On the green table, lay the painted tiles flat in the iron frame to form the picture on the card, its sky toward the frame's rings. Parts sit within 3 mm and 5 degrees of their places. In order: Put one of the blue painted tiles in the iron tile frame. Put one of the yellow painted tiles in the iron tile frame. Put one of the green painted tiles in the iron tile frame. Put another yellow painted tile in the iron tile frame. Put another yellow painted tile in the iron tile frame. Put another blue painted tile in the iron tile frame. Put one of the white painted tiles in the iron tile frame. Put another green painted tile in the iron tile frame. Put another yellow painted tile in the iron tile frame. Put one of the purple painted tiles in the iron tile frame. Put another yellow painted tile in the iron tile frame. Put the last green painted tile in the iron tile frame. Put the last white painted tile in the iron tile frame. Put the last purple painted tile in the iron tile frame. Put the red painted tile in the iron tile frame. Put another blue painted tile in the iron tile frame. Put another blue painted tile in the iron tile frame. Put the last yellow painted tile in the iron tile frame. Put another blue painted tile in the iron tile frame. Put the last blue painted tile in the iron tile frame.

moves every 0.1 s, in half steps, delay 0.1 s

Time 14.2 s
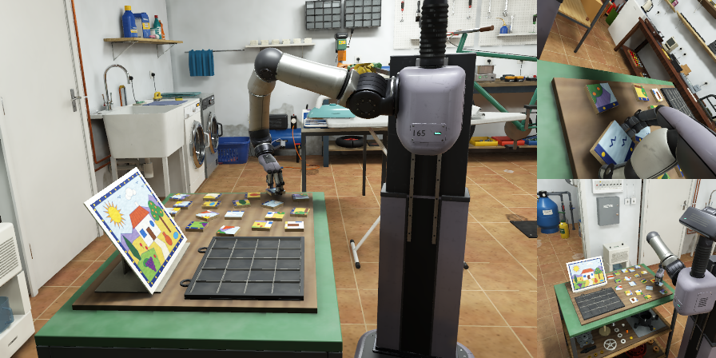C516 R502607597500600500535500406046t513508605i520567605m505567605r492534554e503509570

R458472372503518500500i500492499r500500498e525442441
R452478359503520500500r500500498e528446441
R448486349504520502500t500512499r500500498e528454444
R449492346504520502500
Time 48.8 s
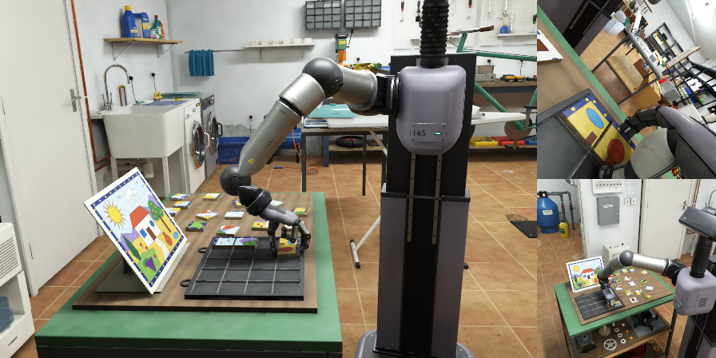C516 R508610488510599497599490492049t513506605i520569606m505568606r492536546e529516505

Rt500496500r500499504
Rr500499504
Rr500499505
Rr500499505
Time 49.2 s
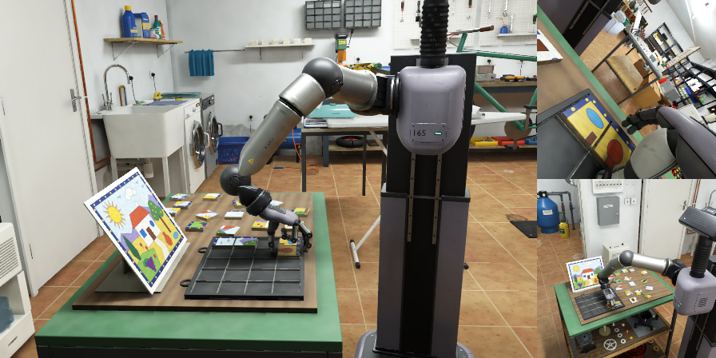C516 R508610488510599497599490492063t513502605i520577606m505577606r492535550e529516505

hold
Rr500500503
R501490502
R501476502
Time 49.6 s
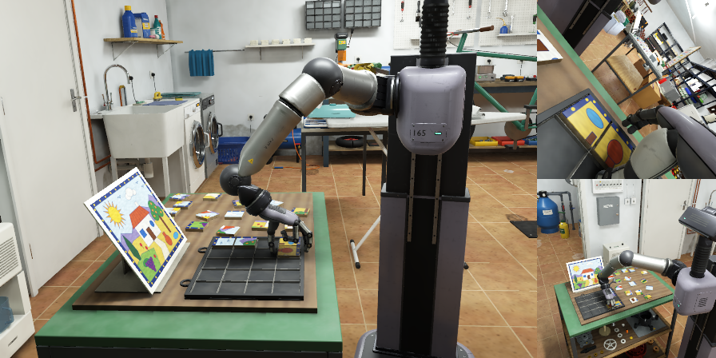C516 R508610488510599497599490492063t513502605i520578606m505577606r492534555e529516505

R504462510
R508454530500502503500e509448513
R511460559500504503500
R516472589501506504500
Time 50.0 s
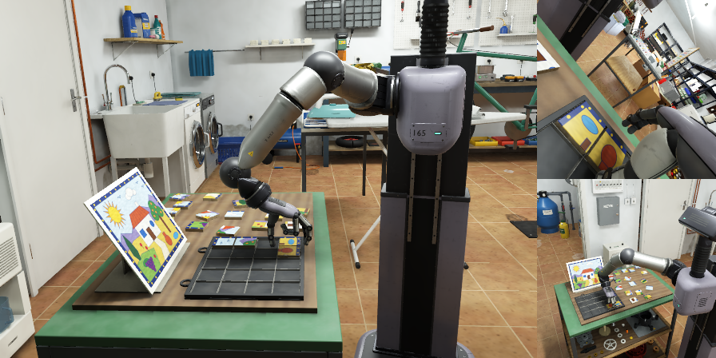C516 R508605490510600497599490491063t513502605i520578606m505577606r492534555e531512505

R520484615501508504500
R525492632502510506500
R527496644502510506500
R526498649504510505500
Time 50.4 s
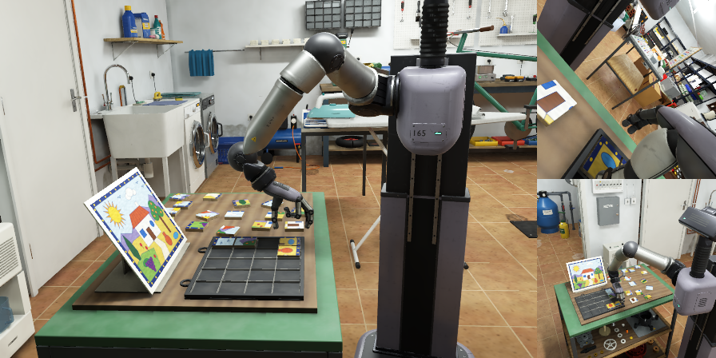C516 R511601507507600497599493487063t513502605i520578606m505577606r492534555e531502510

R526500652504510505500e470478539
R526502652504508505500e463486543
R525508645504508505500e456494546
R525516632504508505500
